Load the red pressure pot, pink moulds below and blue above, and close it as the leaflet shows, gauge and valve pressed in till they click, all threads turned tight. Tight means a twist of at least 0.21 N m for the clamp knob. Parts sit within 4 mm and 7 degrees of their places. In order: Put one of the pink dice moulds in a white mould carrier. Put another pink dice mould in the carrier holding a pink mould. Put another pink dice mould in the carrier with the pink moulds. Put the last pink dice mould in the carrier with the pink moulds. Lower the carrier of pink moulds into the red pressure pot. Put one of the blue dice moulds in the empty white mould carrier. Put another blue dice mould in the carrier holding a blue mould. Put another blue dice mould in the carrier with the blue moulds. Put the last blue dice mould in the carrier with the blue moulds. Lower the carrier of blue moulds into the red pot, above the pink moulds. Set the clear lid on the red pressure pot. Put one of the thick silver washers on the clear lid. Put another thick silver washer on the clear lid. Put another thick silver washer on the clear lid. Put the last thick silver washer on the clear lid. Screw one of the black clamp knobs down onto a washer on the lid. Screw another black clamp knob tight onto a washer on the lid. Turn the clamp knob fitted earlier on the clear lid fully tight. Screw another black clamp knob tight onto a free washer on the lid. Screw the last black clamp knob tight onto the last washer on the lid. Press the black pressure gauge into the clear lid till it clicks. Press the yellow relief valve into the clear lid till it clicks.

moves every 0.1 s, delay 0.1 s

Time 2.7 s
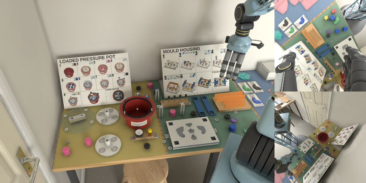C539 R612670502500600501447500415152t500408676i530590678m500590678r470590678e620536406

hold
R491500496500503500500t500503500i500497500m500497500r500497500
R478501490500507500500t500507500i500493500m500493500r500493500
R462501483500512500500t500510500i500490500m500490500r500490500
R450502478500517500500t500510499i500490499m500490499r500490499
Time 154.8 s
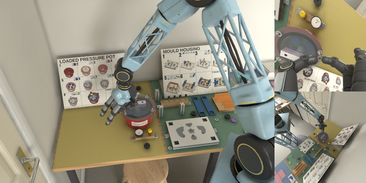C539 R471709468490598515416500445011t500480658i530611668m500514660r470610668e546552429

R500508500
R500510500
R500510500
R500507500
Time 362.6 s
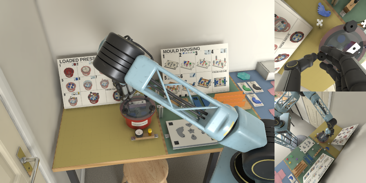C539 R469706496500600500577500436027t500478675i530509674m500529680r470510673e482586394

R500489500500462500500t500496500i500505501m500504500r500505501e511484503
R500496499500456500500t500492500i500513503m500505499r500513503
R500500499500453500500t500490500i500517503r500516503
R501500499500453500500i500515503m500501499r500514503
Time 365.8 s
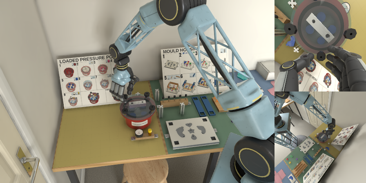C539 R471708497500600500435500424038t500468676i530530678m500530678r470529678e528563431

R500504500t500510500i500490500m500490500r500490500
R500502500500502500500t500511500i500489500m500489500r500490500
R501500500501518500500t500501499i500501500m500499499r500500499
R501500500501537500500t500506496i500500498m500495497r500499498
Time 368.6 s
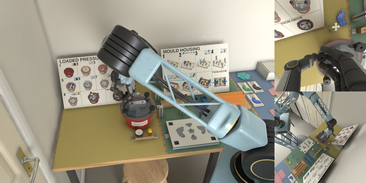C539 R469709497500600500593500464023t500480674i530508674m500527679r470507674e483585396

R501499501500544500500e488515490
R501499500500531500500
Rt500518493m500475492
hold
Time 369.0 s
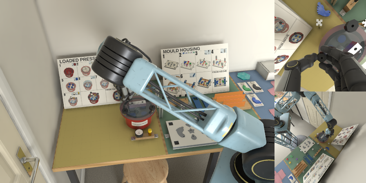C539 R470709497501600499569499428023t500480674i530508674m500527679r470507674e480590394

R500499499501500501500
hold
hold
R500499499500499500500t500516494i500499500m500478494r500499500
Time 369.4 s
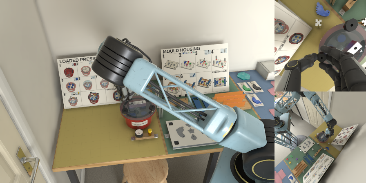C539 R470709497500600500569500427023t500480675i530508674m500527679r470507674e480589393

R500498499500498500500t500507498m500491498
R500497499500497500500t500499500i500501500m500500499r500501500
R500494499500495500500m500501500
R500488499500484500500t500500499i500502500r500502500
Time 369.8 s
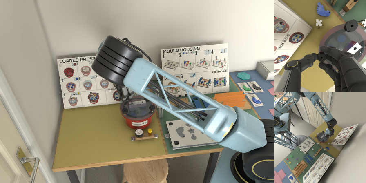C539 R470708497500600500572500430027t500478676i530509674m500529680r470507674e480589393

R500484499500471500500t500500499i500502500m500501500r500502500
R500488499500461500500t500498499i500503500m500502499r500503500
R499495499500456500500t500493500i500511502m500504499r500512502e512484507
R499500499500454500500t500490501i500517503m500506499r500518503e512487508
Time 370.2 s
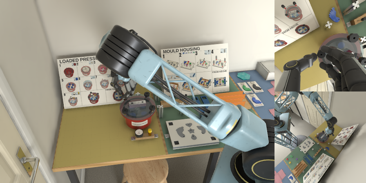C539 R469704496500600500594500467029t500478675i530511674m500530679r470509674e484583394

R501501499499454500500t500491501i500516503m500504499r500518503
R501500499499454500500i500511502m500501499r500512502
R501499499500453500500i500506501m500498499
R500499499500453501500m500497500r500503501e514486509
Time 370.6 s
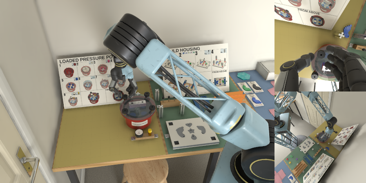C539 R469704496500600500594500533041t500469676i530528677m500534678r470528677e489577398

R501500499500453500500m500497500r500502501
R501500499500452500500
R502500499499452500500t500499500
R502499499499452500500
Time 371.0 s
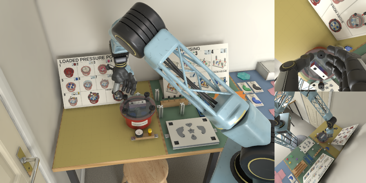C539 R470704496500600500544500590039t500468676i530530678m500531678r470530678e498570404

R502500500499451500500
R501500500500451500500
R502500500500452501500e516491513
R501500500499451501500
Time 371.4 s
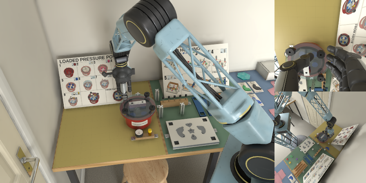C539 R470704495500600500474500597040t500467676i530530678m500531678r470530678e505565410

R501500500499450500500
R501500501500449500500
R501500501500449500500
R501499501500449500500
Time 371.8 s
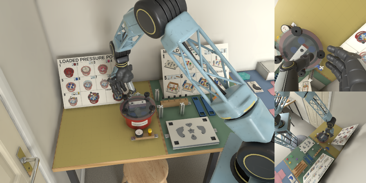C539 R470704496500600500421500561040t500467676i530530678m500531678r470530678e511563414

R501500501499450500500
R501500501499450500500
R500500502500449501500e517498514
R500501502500449501500
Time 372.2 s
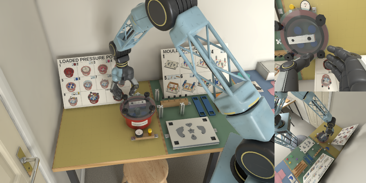C539 R471704496500600500401500483040t500467676i530530678m500531678r470530678e521561422

R500507501500450500500
R500513501499452500500
R499511500499467500500
R500505500500486500500
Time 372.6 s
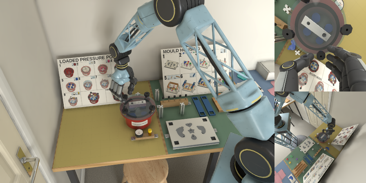C539 R471707497500600500429500430040t500467676i530530678m500531678r470530678e526562428

hold
hold
R500502501500498500500t500501500m500499500r500499500
R499504500500497500500t500504500i500496500m500496500r500495500
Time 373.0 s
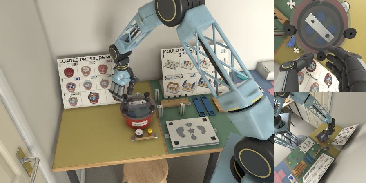C539 R471708497500600500433500425040t500467676i530530678m500531678r470530678e527563429

R499504500500499500500t500508500i500493500m500492500r500492500
R500501500500506500500t500510500i500490500m500490500r500489500
R501499500500524500500i500493500m500493500r500498500
R501499499500541500500t500503499i500501500m500498499r500500499
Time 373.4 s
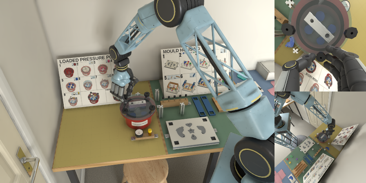C539 R470709496500600500425500434026t500476676i530521678m500525679r470521678e525564429

R501500499501550500500t500509496i500499499m500494497r500497498
R501500499501552500500t500517492i500494497m500489496r500491497e479501482
R500499499500552500500t500518492m500488496r500491497
R499499499500552500500t500519492i500491497m500484495r500490497
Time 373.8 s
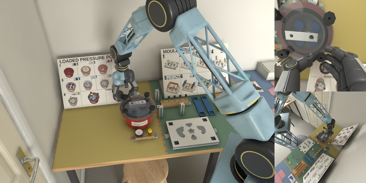C539 R471709496500600500400500502024t500479674i530517675m500526678r470516675e517564423

R499499499501552500500m500483495
R498499499501552499500
R497499499500551499500t500518493i500497500m500482495r500498500
R497499500500550500500m500481495e479508482
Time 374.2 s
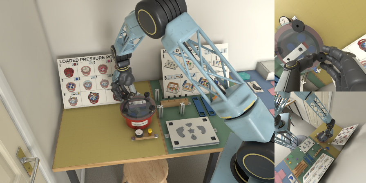C539 R471709496500600500422500563023t500479674i530512674m500526678r470510674e512565418

R497498500500550500500r500499500
R497499500500550499500t500519492i500499500r500499500
R497499501500549499500t500520492i500499500m500480494r500498500
R497499501501549500500
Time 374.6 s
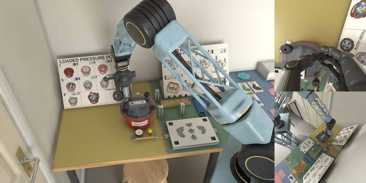C539 R470709495500600500493500600023t500479675i530510674m500526679r470508674e501569409

R497499501501549500500i500499500
R498499502500549500500
R498499502500548500500i500498500m500478493r500499500e481514487
R498499502500547500500
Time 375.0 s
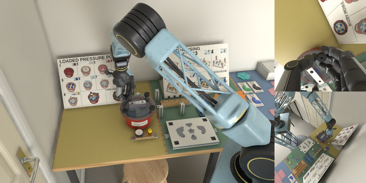C539 R470709495500600500560500580023t500480675i530509674m500527679r470507674e494574404

R498499502500547500500
R499499503500548500500
R500499503500548500500t500519492m500476493r500499500e484517489
R500499502500547500500
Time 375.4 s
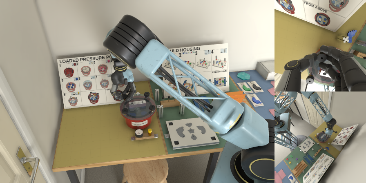C539 R469709496500600500597500523023t500481675i530508674m500527679r470506674e487580399

R500499502500546500500
R501499502500546500500i500499500m500475492
R501499501500545500500
R501499501500545500500t500517493e488515491
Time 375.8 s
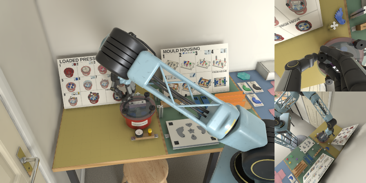C539 R469709497501600500591499458023t500481675i530507674m500528680r470506674e482587395

R501499501500540501500t500516493i500501500m500476492r500501500
R501499500501524500500t500516494m500477493r500501501
Rt500515495i500502501r500502501
Rt500515494
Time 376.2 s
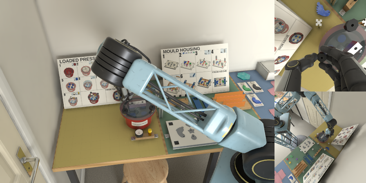C539 R469709497501600500569500428023t500480675i530508674m500527680r470506674e479590393

Rt500514494i500502501m500478493
Rt500510496i500501500m500486496
R500499499500499501500t500502499i500499500m500497499
R500498499t500499500i500499500m500501500
R500496500500498500500i500500499
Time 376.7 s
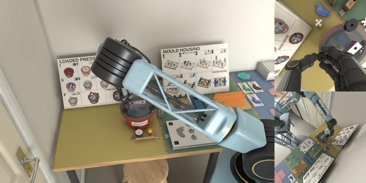C539 R469709497500600500570500428024t500480676i530509675m500528680r470507675e479590393

R500493500500493500500i500501500m500501500r500501500
R500487499500481500500t500499500i500502500r500502500
R500485499500469500500t500496499i500505500m500503499r500504500
R500490499500460500500t500492500i500513502m500505499r500513502e511484504
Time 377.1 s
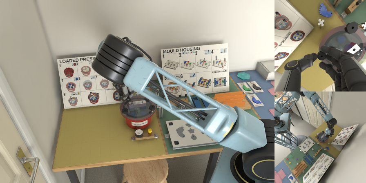C539 R469706497500600500578500438028t500478676i530509675m500530680r470508675e481587393

R499497499499456500500t500490500i500517503m500507499r500518503e511487507
R500500499499454500500i500515502m500504499r500517502
R500499499500454500500i500510501m500500499r500511501
R501500499500454500500i500505501m500498499r500506501
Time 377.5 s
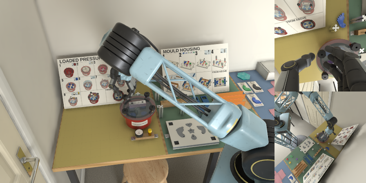C539 R469704496500600500600500503043t500469676i530526677m500535679r470526677e487579397

R500500499500454500500i500503501m500497500e514486509
R501500499500453500500m500497500
R501500499499453500500m500497500
R501500499499452501500e516487512
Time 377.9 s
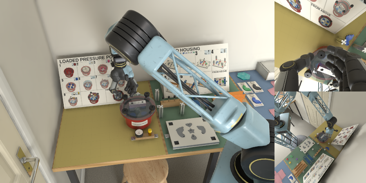C539 R469704496501600500581499558041t500468676i530530678m500533678r470530678e492574400

R502500500499452501500
R502500499500452500500
R502499499500452500500
R501500500500452500500
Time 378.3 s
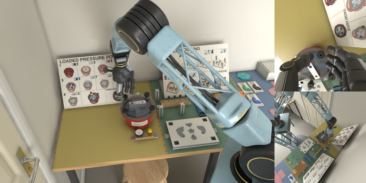C539 R470704495500600500516500599040t500468676i530530678m500531678r470530678e501568406

R501499500500452500500
R501500500499451500500
R501500500499450500500e517493514
R502500502499449500500
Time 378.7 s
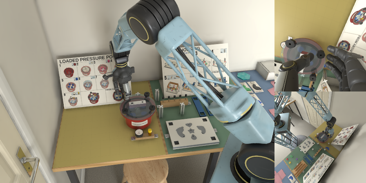C539 R470704495500600500455500589040t500468676i530530678m500531678r470530678e507565411

R501500501500449500500
R501499501500450501500
R501500501499450501500
R501500502499450500500e516497515
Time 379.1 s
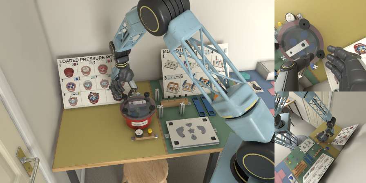C539 R471704496500600500407500536040t500468676i530530678m500531678r470530678e515562417

R500500502500450500500
R499502500500450500500
R500509501500450500500
R500514502499453500500
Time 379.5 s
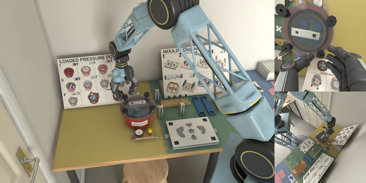C539 R471704496500600500410500456040t500468676i530530678m500531678r470530678e523562425

R500510501499470500500
R500503500
hold
hold
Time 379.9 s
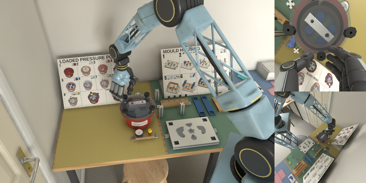C539 R470708497500600500432500427040t500468676i530530678m500531678r470530678e526563429

R500503500500498500500t500502500i500498500m500498500r500498500
R500504500500497500500t500505500i500495500m500495500r500495500
R500504500500499500500t500509500i500492500m500491500r500491500
R500501500500502500500t500511500i500490500m500489500r500489500
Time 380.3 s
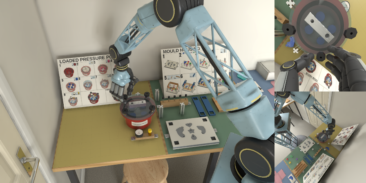C539 R470709497500600500434500425034t500470676i530527678m500528678r470527678e525564430

R501500500500503500500t500501500i500501500m500500499r500500499
R501500500500506500500t500503498i500500499m500498499r500501499
R501500500500521500500t500511495i500497498m500493497r500498498
R501499499501537500500t500520491i500490496m500488496r500491497
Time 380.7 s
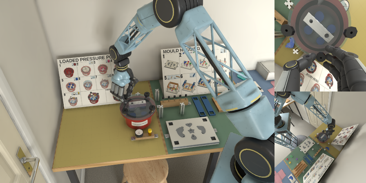C539 R471709497500600499428500431027t500476675i530524678m500526678r470523677e524564429

R500499499501546500500m500487496r500491497e482500482
R499499498501548500500t500519493i500492498m500484496r500491498
R499499498500548500500m500483495
R498499498500547500500i500496500m500482495
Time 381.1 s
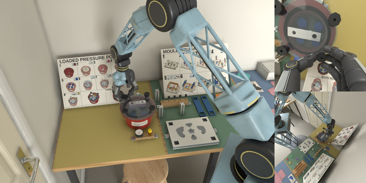C539 R471709496500600500402500481024t500480674i530514674m500527678r470514674e519564424

R498499499500547500500t500518493i500497500m500481495r500497500
R497499499501544499500m500480495
R497499500501528499500t500519492i500498500m500479494
R497499500500511500500i500498500r500498500
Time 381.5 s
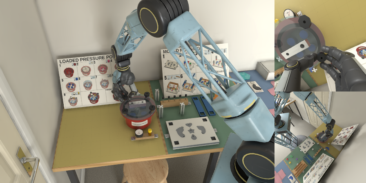C539 R471709496500600500414500551023t500480675i530510674m500527679r470509674e511565417

hold
hold
R498499500500510499500t500522490i500498499m500478493r500499499
R498499500500522500500t500524489r500498499e488504490
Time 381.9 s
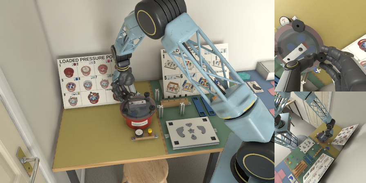C539 R471709496500600500417500556023t500480675i530508674m500527679r470508674e511565417

R498499499500527500500t500525489i500497499m500476493r500497499
R498499499500528500500m500476492
R498499500500528499500m500475492
R497499500500528499500t500523490
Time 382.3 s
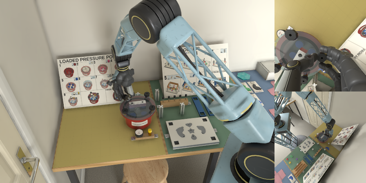C539 R471709495500600500445500584023t500481675i530506673m500528679r470505673e506567412

R497499499500527500500
R498499499500527500500
R498499499500528500500
R497500500500528500500t500524489i500499500m500472491r500499500
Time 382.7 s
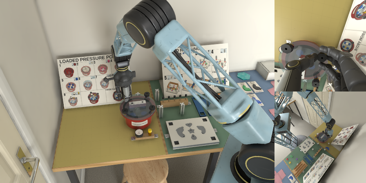C539 R471709495500600500478500597023t500482675i530505673m500528680r470505673e503568410

R497499500500528500500
R497499500500528500500
R497500501499528500500
R497499501499527500500i500499500m500470490r500499500e487510492
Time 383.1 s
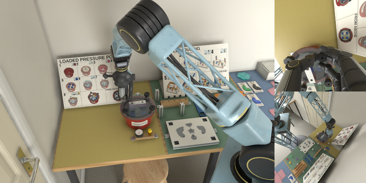C539 R470709494500600501519499598023t500482675i530505673m500529680r470504673e498571406

R497499501499527500500
R497499501500526500500
R498499501500517500500
hold
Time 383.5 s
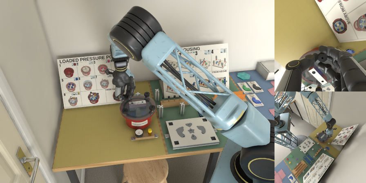C539 R469709495500600500558500581023t500483675i530504673m500529680r470503673e493575402

hold
hold
R499499501499511501500
R498499502499522501500i500499500m500469489r500499500
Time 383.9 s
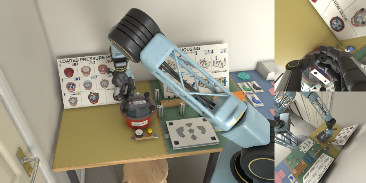C539 R469709495501600501560499580023t500483675i530504673m500529680r470503673e493575402

R498499502500528500500
R498499502500528500500
R498499502500528500500
R499499502500527501500e491510494
